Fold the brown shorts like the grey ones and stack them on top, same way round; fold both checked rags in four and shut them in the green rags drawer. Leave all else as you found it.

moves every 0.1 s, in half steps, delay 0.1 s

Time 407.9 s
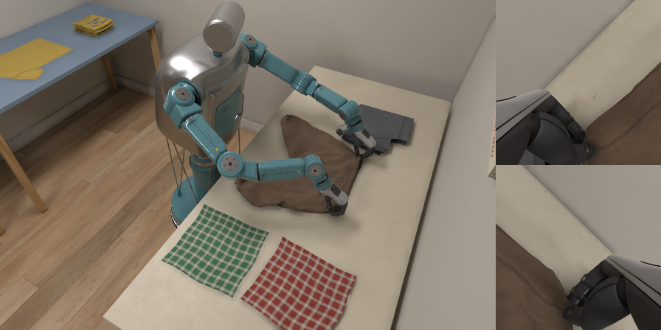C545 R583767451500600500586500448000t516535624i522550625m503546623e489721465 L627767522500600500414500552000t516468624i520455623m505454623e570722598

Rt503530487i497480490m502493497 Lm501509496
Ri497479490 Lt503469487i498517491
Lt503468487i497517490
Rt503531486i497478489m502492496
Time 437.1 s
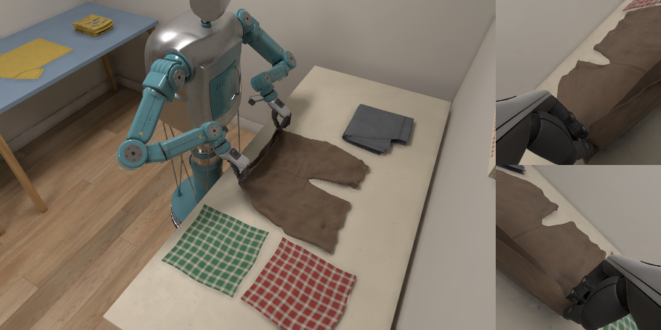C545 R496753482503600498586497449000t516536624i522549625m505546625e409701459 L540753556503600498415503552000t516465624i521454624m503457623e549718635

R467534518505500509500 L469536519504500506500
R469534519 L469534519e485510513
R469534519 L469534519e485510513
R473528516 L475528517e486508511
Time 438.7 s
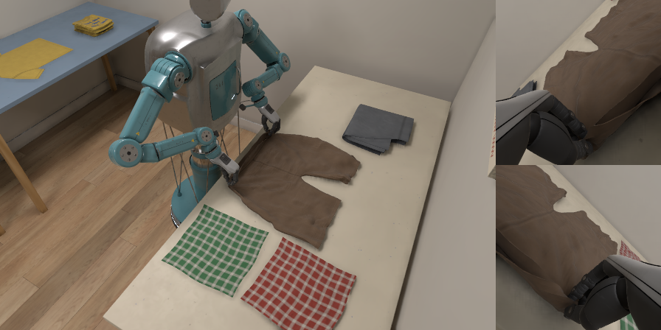C545 R486763487499600500586501449003t515537624i522555626m504553625e404701462 L531763561500600500414500552001t516464623i521448625m503447625e544721639

Rt500488500i499514499m501512499 Lt500512500i500486499
Rt500497500i499504500m500505499 Lt500504500i500494499m500496500
Li500498500
Lt500499500
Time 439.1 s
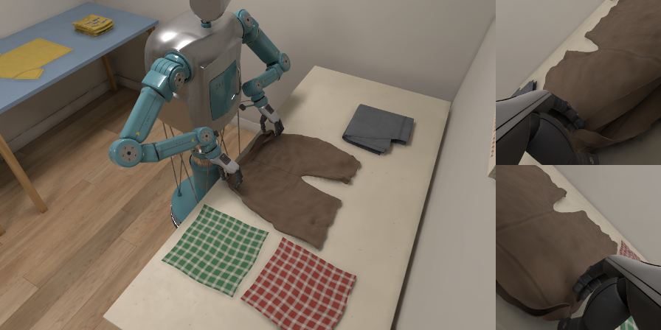C545 R486763487499600500586501449043t515518624i521577625m504575625e404701462 L531763561500600500414500552043t515482624i521425625m504425625e544721639

Ri500499500
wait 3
R500488500 L500486500
R500480500 L500472500
R501486498 L500478500
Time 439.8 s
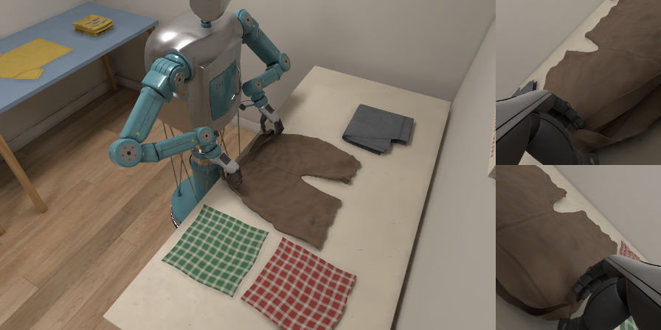C545 R486762487499600500586501449042t515518624i521575626m504575625e404700461 L531762561500600500414500552042t515482624i521425625m504424625e545721638

L502492501
R500500500
hold
hold
hold
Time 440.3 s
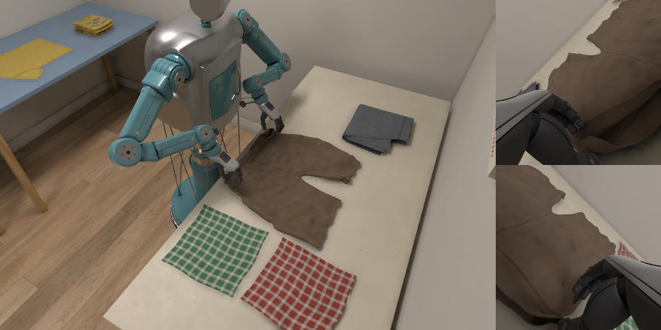C545 R486760487499600500586501449042t515518624i521575626m504575625e404700461 L531760561500600500414500552042t515482624i521425625m504424625e545721638

hold
B498500500
B495500500
B493500500
B492500501
B492500501
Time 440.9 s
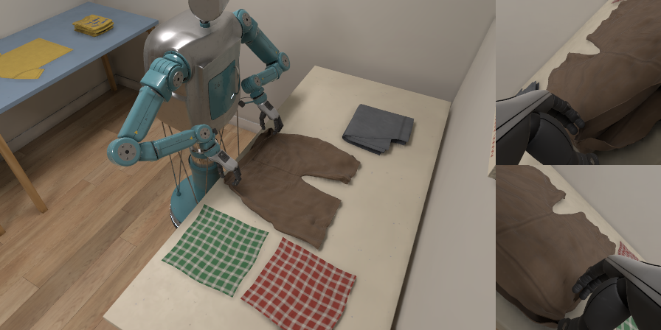C545 R484760488499600500586501449042t515518624i521575626m504575625e402700462 L529760563500600500414500552042t515482624i521425625m504424625e543721640

B494500500
B496500500
hold
hold
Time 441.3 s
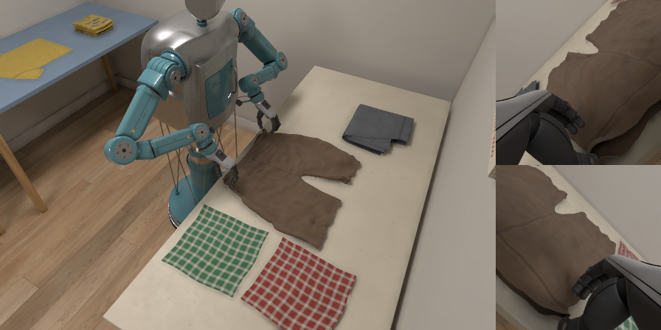C545 R482760490499600500586501449042t515518624i521575626m504575625e400700463 L527760564500600500414500552042t515482624i521425625m504424625e541721641

hold
B499500500
B498500500
B497500500
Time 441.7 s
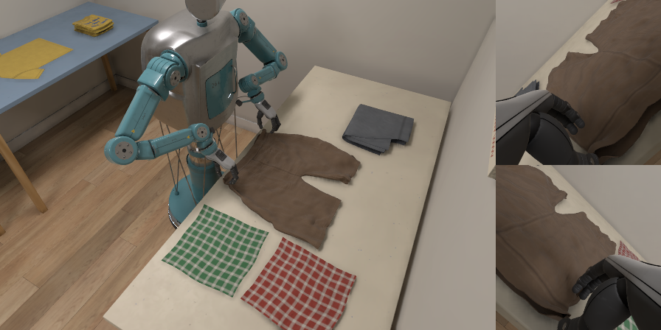C545 R482761490499600500586501449042t515518624i521575626m504575625e400700463 L527760564500600500414500552042t515482624i521425625m504424625e541721641

B497500500
B497500500
B497500500
B496500500
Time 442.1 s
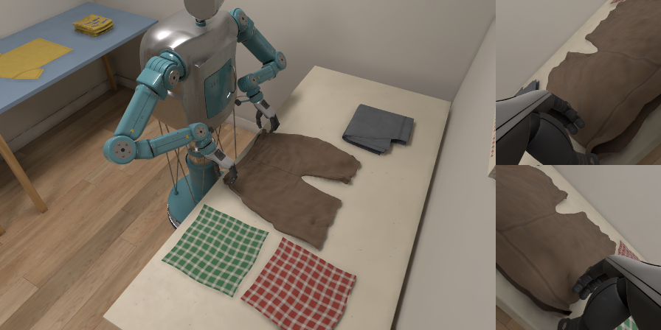C545 R481760490499600500586501449042t515518624i521575626m504575625e398700464 L526760565500600500414500552042t515482624i521425625m504424625e539721642

B496500500
B496500500
B496500500
B495500500
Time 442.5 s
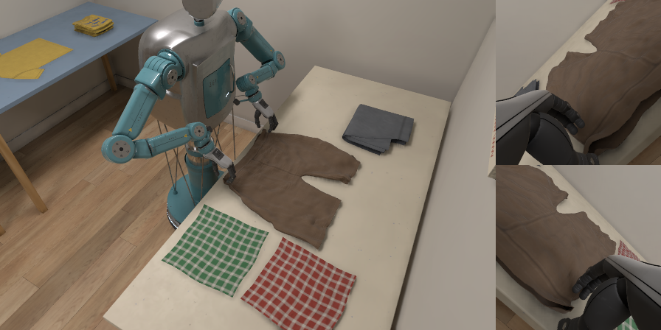C545 R480760491499600500586501449042t515518624i521575626m504575625e397700465 L525760566500600500414500552042t515482624i521425625m504424625e538721643

B495500501
B495500501
B495500500
B495500500
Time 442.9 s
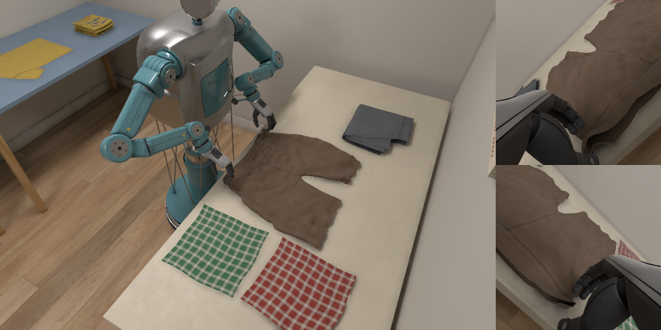C545 R478760492499600500586501449042t515518624i521575626m504575625e396700466 L523760567500600500414500551042t515482624i521425625m504424625e536721644

B495500500
B495500500
B495500500
B495500500
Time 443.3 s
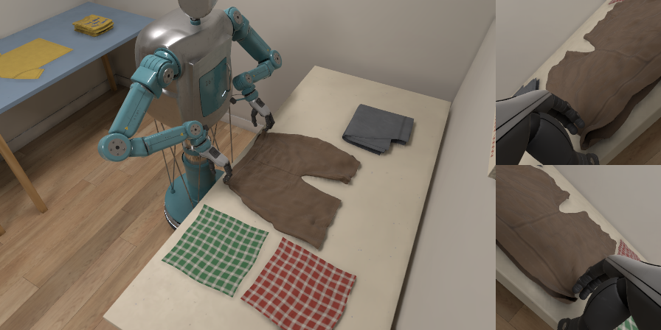C545 R476760494499600500586501449042t515518624i521575626m504575625e393700467 L521760568500600500414500551042t515482624i521425625m504424625e534721645

B495500500
B495500501
B495500501
B495500500
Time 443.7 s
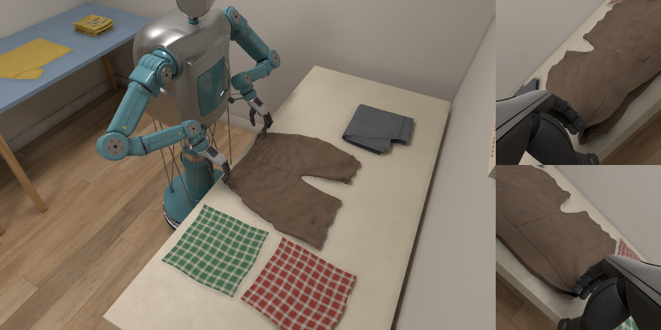C545 R474760495499600500586501449042t515518624i521575626m504575625e392700468 L519760569500600500414500551042t515482624i521425625m504424625e532721646

B496500500
B497500500
B497500500
B497500500
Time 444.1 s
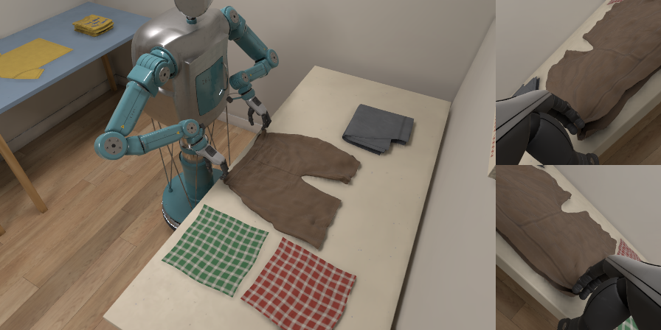C545 R473761496499600500586501449042t515518624i521575626m504575625e390700469 L517760570500600500414500551042t515482624i521425625m504424625e530721647

B497500500
hold
B498500500
hold
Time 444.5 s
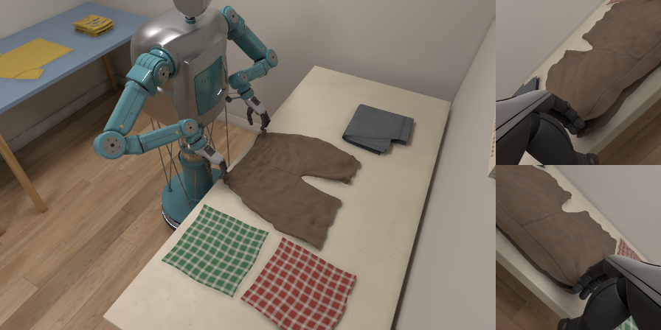C545 R472760496499600500586501449042t515518624i521575626m504575625e389700470 L516760571500600500414500551042t515482624i521425625m504424625e530721648

hold
hold
hold
hold
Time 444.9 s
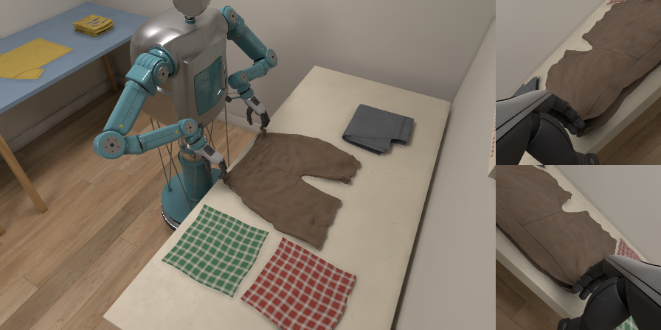C545 R472761496499600500586501449042t515518624i521575626m504575625e389700470 L516760571500600500414500551042t515482624i521425625m504424625e529721648

R508490493502500501500 L511490496501500503500
R520476485503500503500 L523478493503500503500
R531460475504502506500 L538462489504500506500
R535448472504502506500 L548452487505500509500
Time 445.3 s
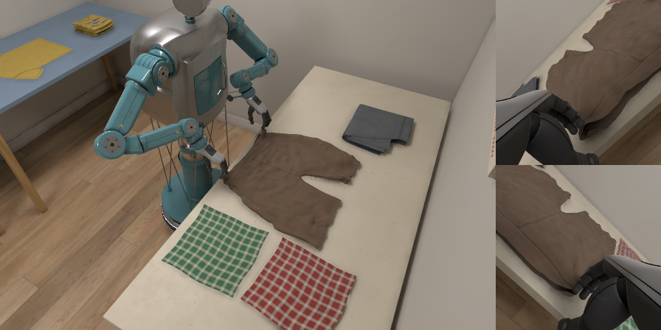C545 R473758495498600501586502449042t515518624i521575626m504575625e390699469 L518757570499600501414499551042t515482624i521425625m504424625e531720647

R538440471504500506500 L551446486505500509500
R537440473504500506500 L550444488504500506500
R538442471504500506500 L549442490505500504500e534464485
R538442471504500506500 L549442490505500504500e534462485
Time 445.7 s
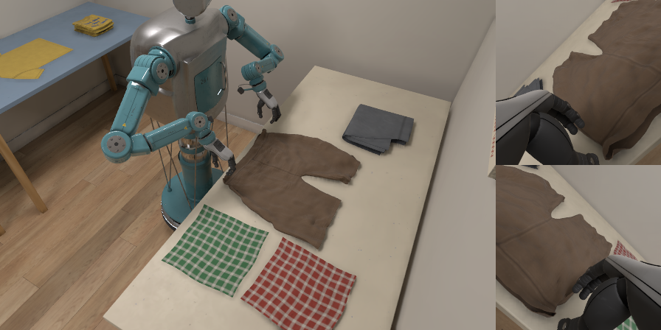C545 R481746489493600504585508448042t515518624i521575626m504575625e398698465 L528746568493600504415492551042t515481624i521425625m504424625e537714645

R538442471 L549442490502500505500e531464486
R538442471502500505500 L549442490502500505500
R538444471502500505500 L551442490503500503500
R538444469503500503500 L551444490503500503500e528454491
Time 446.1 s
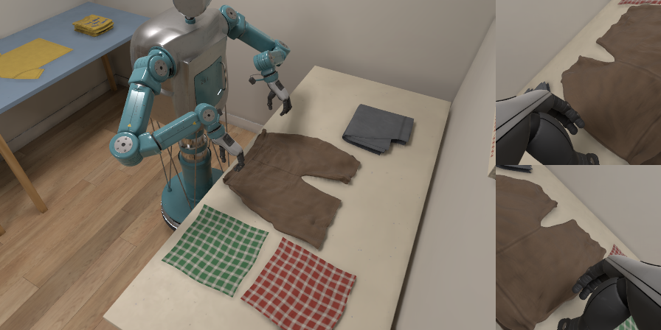C545 R489734483489599506585513449042t515518624i521575626m504575625e407698462 L539734566489599506415488551042t515481624i521425625m504424625e544707642

R537446468 L553446491e530444496
R537446467 L554446494e527448499
R539448467 L555448495501500503500e526446501
R539448467499500502500 L556448493e522446499
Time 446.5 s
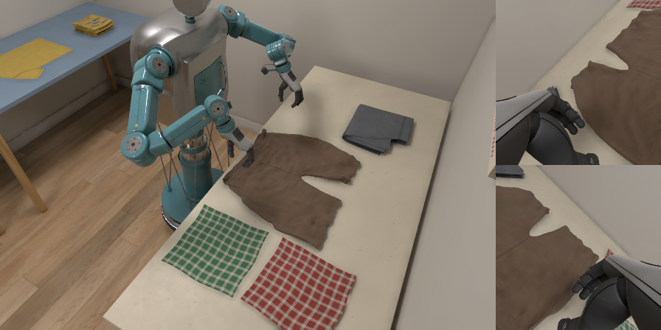C545 R498721476488599508585515449042t515518624i521575626m504575625e420696460 L551721564487599508415485551042t515481624i521425625m504424625e551693640

R538446469501500503500 L556446493
R537446468 L554446494
R537448467 L554448494500500500500
R539448467500500500500e543464493 L554448494502500501500
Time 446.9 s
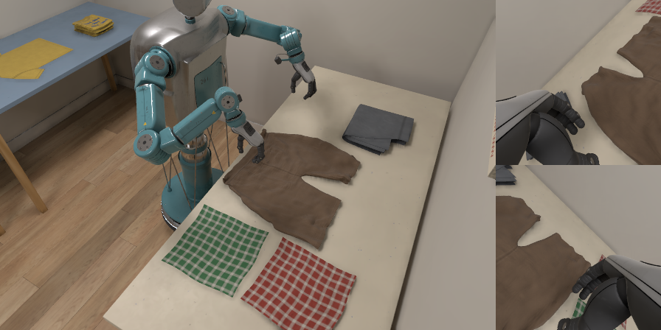C545 R506709469486599509585516449042t515518624i521575626m504575625e431692459 L563709563486599508416484551042t515481624i521425625m504424625e554685638

R539448467e539452492 L554448494
R537448468500500500500e540458494 L552448493
R530458474e536470499 L544458496500500500500
R522470481 L530470496
